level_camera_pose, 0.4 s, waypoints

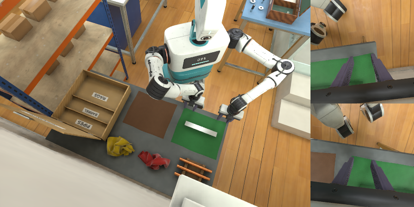R 210 1145 475, 0 100 0, 93 0 -38, 50. L 422 1146 388, 0 100 0, 92 1 -38, 50. Base. Camera 1983, -2 91 41, 100 2 0
R553786369500600500593500462050 L605786347500600500592501462050 B500500500

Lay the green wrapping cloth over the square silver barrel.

R552792368500600500592500462050 L605792346500600500592500462050
